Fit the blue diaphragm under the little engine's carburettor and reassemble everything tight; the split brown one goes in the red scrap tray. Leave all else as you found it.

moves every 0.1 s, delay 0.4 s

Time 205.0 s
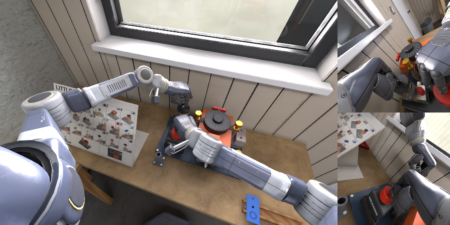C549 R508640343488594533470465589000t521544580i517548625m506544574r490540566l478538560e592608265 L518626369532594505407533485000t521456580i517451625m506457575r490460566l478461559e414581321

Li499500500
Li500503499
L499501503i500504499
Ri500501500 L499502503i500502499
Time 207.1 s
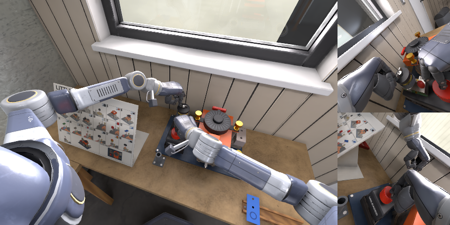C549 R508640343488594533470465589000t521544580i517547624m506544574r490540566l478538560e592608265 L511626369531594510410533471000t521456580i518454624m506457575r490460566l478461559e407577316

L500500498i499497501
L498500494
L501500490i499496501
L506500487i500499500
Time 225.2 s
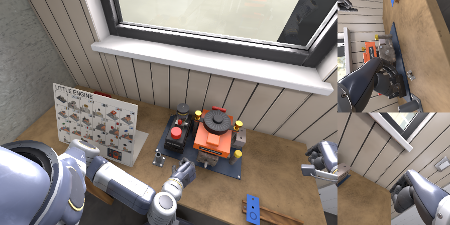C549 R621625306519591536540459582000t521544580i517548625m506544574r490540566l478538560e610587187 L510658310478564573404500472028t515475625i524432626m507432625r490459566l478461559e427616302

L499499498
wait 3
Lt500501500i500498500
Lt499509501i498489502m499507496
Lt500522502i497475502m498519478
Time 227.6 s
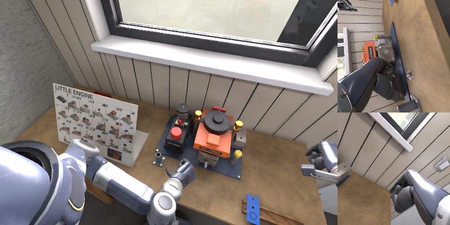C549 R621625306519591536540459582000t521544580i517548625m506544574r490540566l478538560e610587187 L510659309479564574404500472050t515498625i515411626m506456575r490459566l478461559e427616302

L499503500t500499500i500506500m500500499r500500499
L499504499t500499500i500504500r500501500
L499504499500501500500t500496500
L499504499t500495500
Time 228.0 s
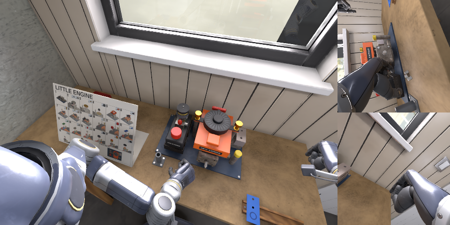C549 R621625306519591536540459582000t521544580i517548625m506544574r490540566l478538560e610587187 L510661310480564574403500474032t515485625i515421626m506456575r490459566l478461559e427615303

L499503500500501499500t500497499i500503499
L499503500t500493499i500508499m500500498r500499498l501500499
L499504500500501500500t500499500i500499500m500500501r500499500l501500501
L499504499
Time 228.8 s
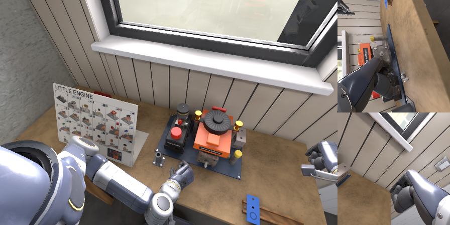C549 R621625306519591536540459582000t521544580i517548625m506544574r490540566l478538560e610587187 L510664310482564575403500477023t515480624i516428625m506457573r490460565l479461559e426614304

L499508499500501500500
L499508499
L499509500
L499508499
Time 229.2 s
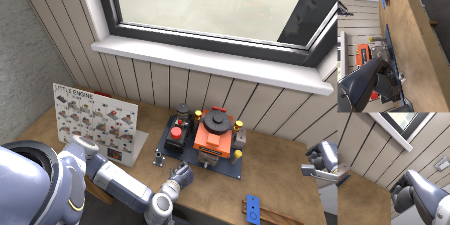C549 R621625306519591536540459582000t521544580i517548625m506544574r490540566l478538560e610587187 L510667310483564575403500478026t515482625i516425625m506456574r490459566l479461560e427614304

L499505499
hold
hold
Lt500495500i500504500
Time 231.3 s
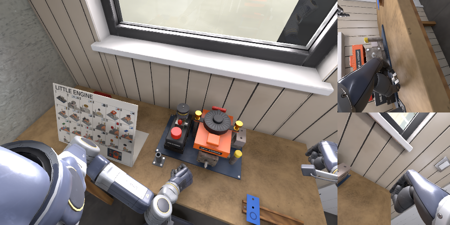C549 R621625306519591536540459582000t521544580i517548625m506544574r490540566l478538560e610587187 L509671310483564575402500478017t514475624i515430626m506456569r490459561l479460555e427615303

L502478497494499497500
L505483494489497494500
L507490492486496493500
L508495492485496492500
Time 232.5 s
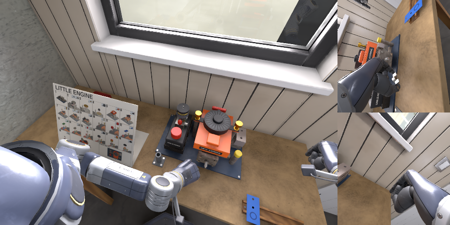C549 R621625306519591536540459582000t521544580i517548625m506544574r490540566l478538560e610587187 L517661302494592538406508466017t514475624i515429626m506456568r490459561l479460555e420613301

L506500493485496493500
L506500493484496492500
L507501493484497492500
L507501493485497492500
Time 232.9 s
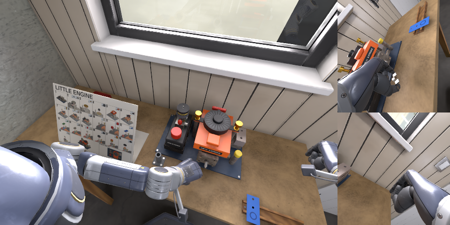C549 R621625306519591536540459582000t521544580i517548625m506544574r490540566l478538560e610587187 L521661298504599515409510459017t514475624i515429626m506456568r490459561l479460555e418613299

L507501492485496492500
L506501492485496492500
L506501492484497492500
L507501492484497492500
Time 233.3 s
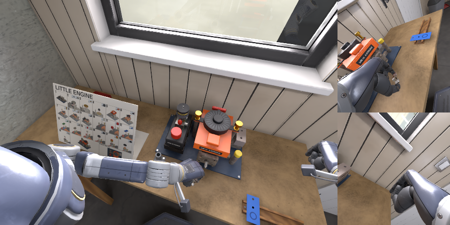C549 R621625306519591536540459582000t521544580i517548625m506544574r490540566l478538560e610587187 L524661294515599492412509452017t514475624i515430626m506456568r490459561l479460555e415612298

L507501492485496492500
L506502492485496493500
L506502492485497493500
L507504492485497492500
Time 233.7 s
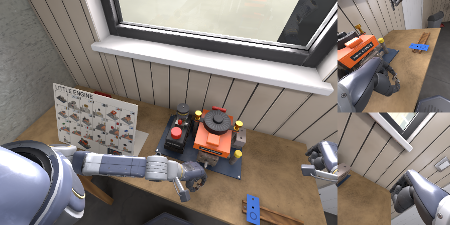C549 R621625306519591536540459582000t521544580i517548625m506544574r490540566l478538560e610587187 L528662290527591470416507446017t514475624i515429626m506456568r490459561l479460555e414611298

L506509494487497493500
L504514496490498495500
L501516497495499498500
L500515498
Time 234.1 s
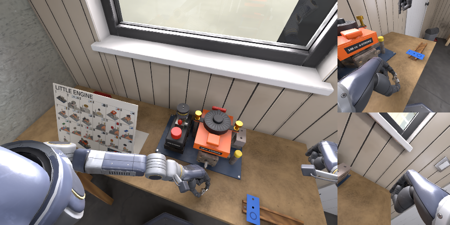C549 R621625306519591536540459582000t521544580i517548625m506544574r490540566l478538560e610587187 L532662286539579452420503440017t514475624i515429626m506456568r490459561l479460555e414610300

L499511498
L499508499
hold
hold
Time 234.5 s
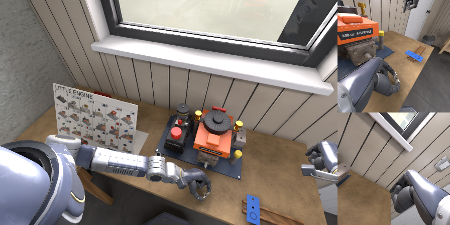C549 R621625306519591536540459582000t521544580i517548625m506544574r490540566l478538560e610587187 L533669285543572445421500438017t514475624i515429626m506456568r490459561l479460555e416609303

hold
Lt500497500i501503500
Lt499500500i500501500
Lt500502500i500499500
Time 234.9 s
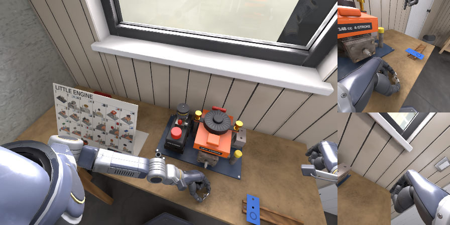C549 R621625306519591536540459582000t521544580i517548625m506544574r490540566l478538560e610587187 L533671285542572445421500439017t515475624i515429626m506456568r490459561l479460555e417609303

Lt500503500i500497500
Lt500504500i500496500
Lt500508500i500493500m500500502r500500501l500500501
Li500496500m500500503r500500502l500500502
Lm500500504l500501502
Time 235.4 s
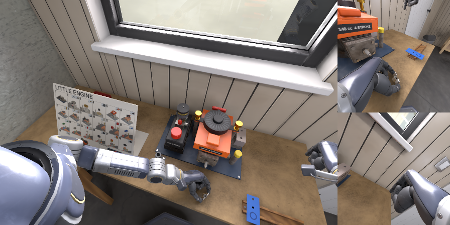C549 R621625306519591536540459582000t521544580i517548625m506544574r490540566l478538560e610587187 L533671285543572446421500438019t515476625i515428626m506456568r490459561l479460555e417609303

Lt500502500m500500504r500500502l500501502
Lr500500502l500500502
L499497499l500500502
L499492499502500501500r500500502
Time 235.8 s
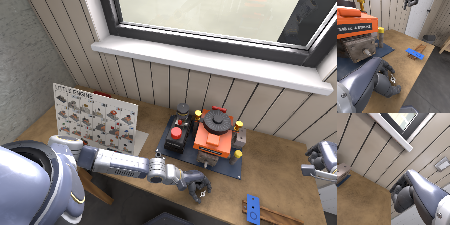C549 R621625306519591536540459582000t521544580i517548625m506544574r490540566l478538560e610587187 L533671285542572446421500438029t515483625i515422626m506456571r490460563l479460557e417609303

L500488498505500504500
L501487497509500507500
L501488498511500509500
L500489498513500510500
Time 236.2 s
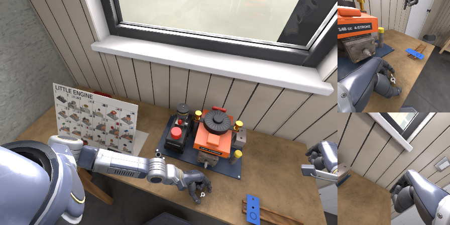C549 R621625306519591536540459582000t521544580i517548625m506544574r490540566l478538560e610587187 L533670285542573446421500439030t515484625i515422626m506457574r491460565l479461559e416610301

L500490498513500510500
L501490498513500510500
L501491497513500511500
L501491498513500511500
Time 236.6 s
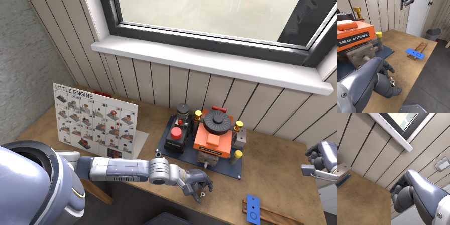C549 R621625306519591536540459582000t521544580i517548625m506544574r490540566l478538560e610587187 L533665285534584457421500439030t515484625i515422626m506457574r491460566l479461559e417618291

L501491497513500510500
L501491497513500510500
L500492497513500511500
L500492497513500510500e526514479
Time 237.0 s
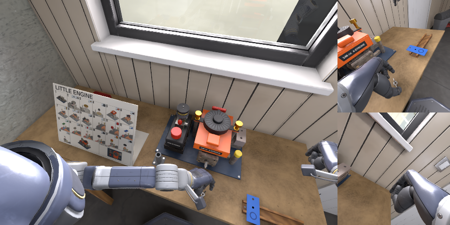C549 R621625306519591536540459582000t521544580i517548625m506544574r490540566l478538560e610587187 L534662285522594472421500438030t515484625i515422626m506457574r491460566l479461559e423622288

L500494497510500507500e519510481
R499499499
L499499500501500501500
hold
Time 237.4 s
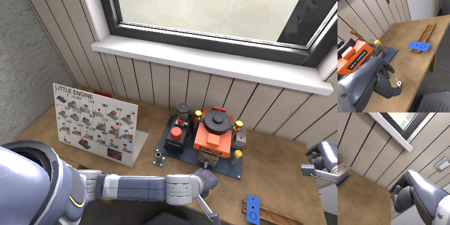C549 R621625306519591536540459582000t521544580i517548625m506544574r490540566l478538560e610587187 L534658285507599492421500438030t515484625i515422626m506457574r491460566l479461559e434628283

L499500499
hold
hold
hold
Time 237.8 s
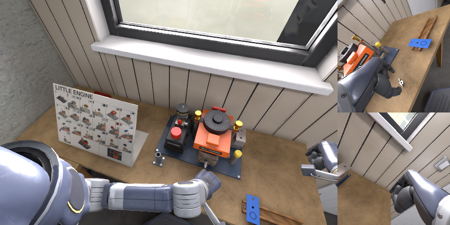C549 R621625306519591536540459582000t521544580i517548625m506544574r490540566l478538560e610587187 L534657285500600501422500438030t515484625i515422626m506457574r491460566l479461559e439631278

Le500498509
L498500500e501493524
Le502488535
Le505484539
Le507481539
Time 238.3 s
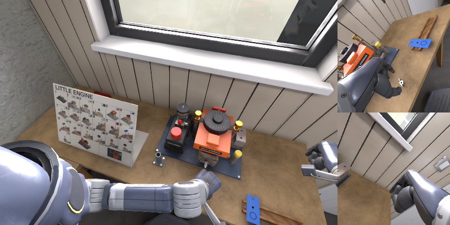C549 R621625306519591536540459582000t521544580i517548625m506544574r490540566l478538560e610587187 L534657285500600500421500438030t515484625i515422626m506457574r491460566l479461559e439631279

Le509479539
Le512477538
L499499499e514474536
Le516472534
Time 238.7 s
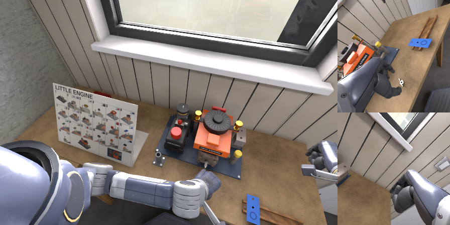C549 R621625306519591536540459582000t521544580i517548625m506544574r490540566l478538560e610587187 L533657285500600501421500438030t515484625i515422626m506457574r491460566l479461559e440626291

Le517470532
Le519468529
Le521467526
Le518472520
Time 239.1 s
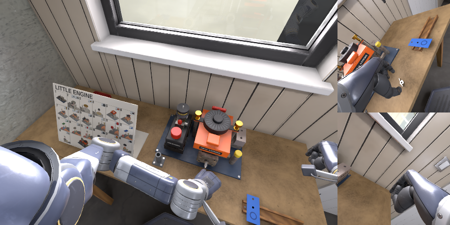C549 R621625306519591536540459582000t521544580i517548625m506544574r490540566l478538560e610587187 L533657285500600501421500438030t515484625i515422626m506457574r491460566l479461559e446613311

hold
hold
hold
hold
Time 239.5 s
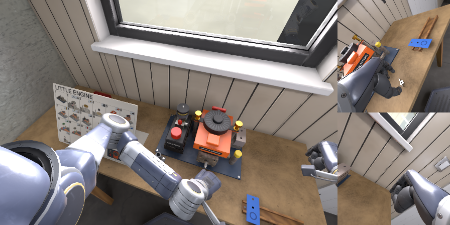C549 R621626306519591536540459582000t521544580i517548625m506544574r490540566l478538560e610587187 L533657285500600501421501438030t515484625i515422626m506457574r491460566l479461559e455600322

L498491506500501500500
L496481514500502500500
L494471523500503500500e483474514
L492464528500504500500e477467515
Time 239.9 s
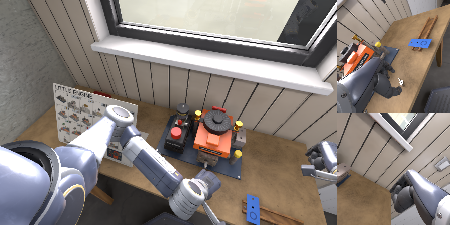C549 R621625306519591536540459582000t521544580i517548625m506544574r490540566l478538560e610587187 L533657284500600500421500438030t515484625i515422626m506457574r491460566l479461559e455599322

L491459531500504500500e473464513
L491458532500504500500e471463510
L492458532500504500500e471463507
L492458533500504500500e471464503
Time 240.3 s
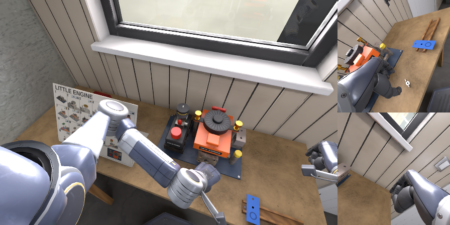C549 R621625306519591536540459582000t521544580i517548625m506544574r490540566l478538560e610587187 L532647292500600500419500441030t515484625i515422626m506457574r491460566l479461559e448589328

L491461536500505500500e470467498
L490465538500505500500e470471495
L489471542500505500500e469477493
L488477545500506500500e473485491
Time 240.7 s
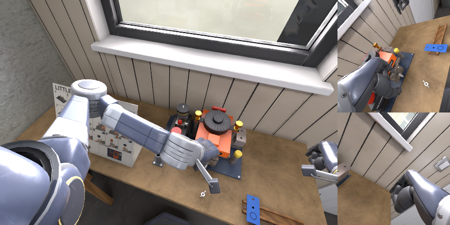C549 R621625306519591536540459582000t521544580i517548625m506544574r490540566l478538560e610587187 L529629306500600500416500446030t515484625i515422626m506457574r491460566l479461559e436573331

L487485549500506500500e477492491
L487493551500506500500e485499493
L487501551500507500500e490506495
L487507550500507500500e495511497
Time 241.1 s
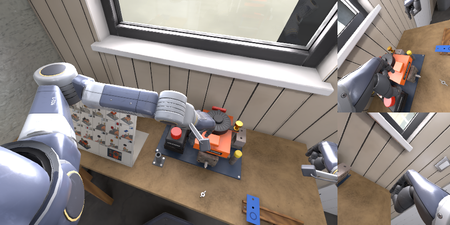C549 R621625306519591536540459582000t521544580i517548625m506544574r490540566l478538560e610587187 L525615324500600501412500453030t515484625i515422626m506457574r491460566l479461559e423563328

L488512547500506500500e500515499
L489513543500506500500e505515501
L491511533501505500500e507512502
L494507522501503500500e504507501
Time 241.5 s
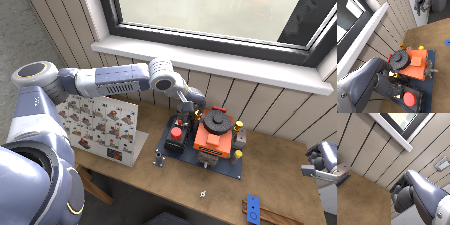C549 R621625306519591536540459582000t521544580i517548625m506544574r490540566l478538560e610587187 L520613347500600500408500461030t515484625i515422626m506457574r491460566l479461559e418564325

L496503510
L498501502
hold
hold
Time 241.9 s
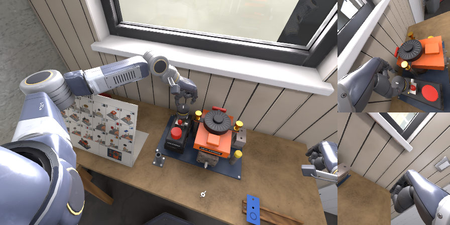C549 R621625305519591536540459582000t521544580i517548625m506544574r490540566l478538560e610587186 L516618364500600500405500469030t515484625i515422626m506457574r491460566l479461559e420569326

hold
Lt500503500i501496500m500500504
Lt500511501i503487501m499498520
Lt500521500i506478500m499477542
Lt500524498i507478498m500445545
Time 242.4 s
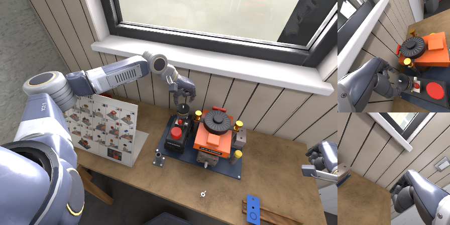C549 R621625306519591536540459582000t521544580i517548625m506544574r490540566l478538560e610587187 L516619365500600500405500469030t515484625i515422626m506457574r491460566l479461559e420570326

Lt500518497i506485497m501446530
Lm501459509
Lm501482500
hold
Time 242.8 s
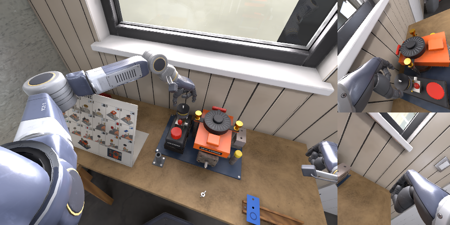C549 R621625306519591536540459582000t521544580i517548625m506544574r490540566l478538560e610587187 L516619365500600500405500469070t515503625i520400626m505436616r491460566l479461559e420570326

hold
hold
hold
L499510500t500489501i500505500m500506500
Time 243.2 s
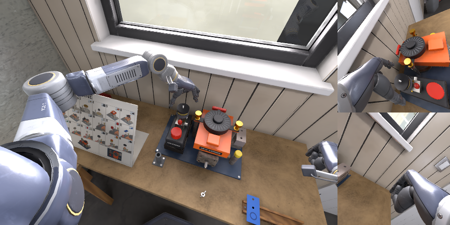C549 R621625306519591536540459582000t521544580i517548625m506544574r490540566l478538560e610587187 L516619365500600500405500469096t515512623i524396625m506394625r491460566l479461559e420570326

L499522501t500484501i500512500m500513500
L499530501t500491501i500510500
L499531499t500493500m500505500
L499526499i500501499m500505500e502512498
L499517499t500495501i500499500m500502500
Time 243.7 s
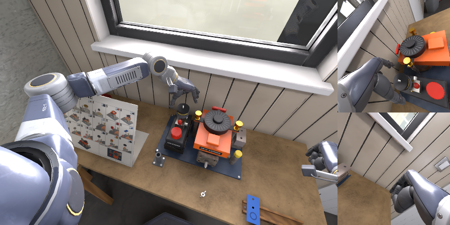C549 R621625306519591536540459582000t521544580i517548625m506544574r490540566l478538560e610587187 L516624366500600500405500469087t515503624i523402627m506400625r491460566l479461559e421572326

L500508499t501491501i500503500m500505500r499500498l500500499
L500502499t501500500i500502500m500501500r499500500l501500500
L499500499t500502500l501500500
Lt500499500i500503500m500504500r500500501l500500501
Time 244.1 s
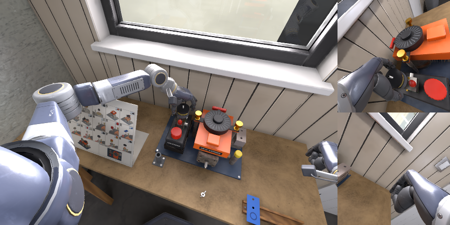C549 R621625305519591536540459582000t521544580i517548625m506544574r490540566l478538560e610587186 L516635366500600500405500469073t515497624i523408625m506408625r491460566l479461559e421578324

Lt500489500i500511500m500512500
Lt500489500i500512500m500512500
Lt500490500i500511500m500511500
Lt500504500i500499500m500505500
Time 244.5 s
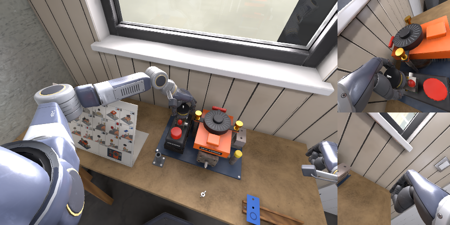C549 R621625306519591536540459582000t521544580i517548625m506544574r490540566l478538560e610587187 L516636366500600500405500469070t515495625i523411625m506410625r490460566l479461559e422579324

Lt500497500i500501500m500501500l501500499
Lt501490499i500503500m500502499r500500497l501500497
Lt501483498i500507499m500504499
Lt501485498r500500497
Lt500485498i499509499m500508498r500500497l501500497
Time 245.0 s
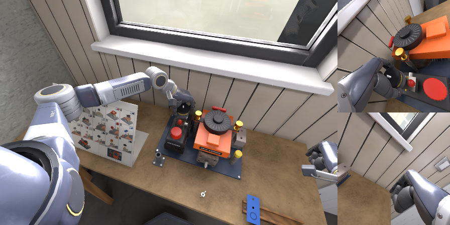C549 R621625306519591536540459582000t521544580i517548625m506544574r490540566l478538560e610587187 L516636366500600500405500469054t515490625i523419626m506422626r490460566l479461560e421579324

Li499510499
Lr500500497
Lt501485498i499509499r500499497l500500498
L499498499
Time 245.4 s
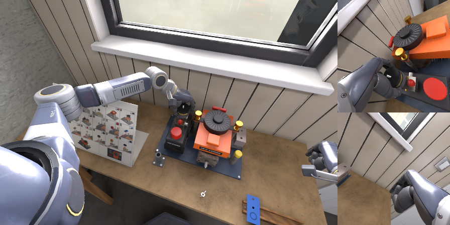C549 R621625306519591536540459582000t521544580i517548625m506544574r490540566l478538560e610587187 L516636366500600500405500469051t515486625i524420625m506421625r490460562l479461557e422579324

L499492499r500499497l500500498
L499485499
L500479499
L500474499r500499499l500499499
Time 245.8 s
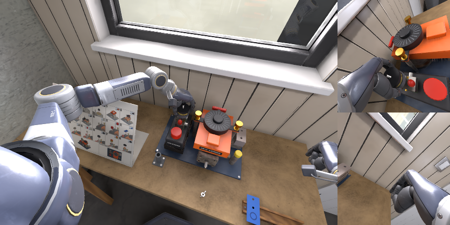C549 R621625305519591536540459582000t521544580i517548625m506544574r490540566l478538560e610587187 L516635366500600500405500469051t515487624i524420625m506422625r490459559l479461554e421578324

L499471499e499484503
L498471497500501500500e497482502
L493474490500503500500t502484498r499499499l500499499
L487477480500506500500
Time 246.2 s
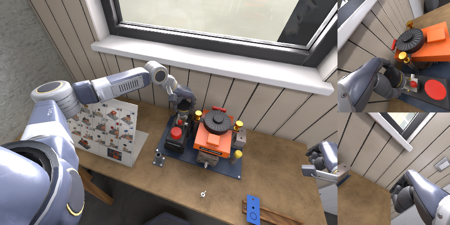C549 R621625305519591536540459582000t521544580i517548625m506544574r490540566l478538560e610587186 L516629366500600500405500469051t515487624i524420625m506422625r490459557l479461552e421576325

L479479469500509500500
L473483460500512500500e470497482
L470487456500513500500e470500479
L470491455499514500500e471504477
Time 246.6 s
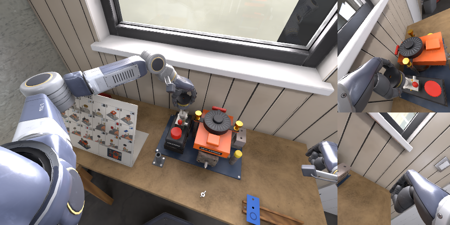C549 R621625305519591536540459582000t521544580i517548625m506544574r490540566l478538560e610587186 L513616362500600500404500474051t515487625i524420625m506422625r490458556l478459551e417569324

L471501456499514500500e473508475
L472513457499513500500e475514472
L475526461499512500500e478520471
L477535466500511500500e483523471
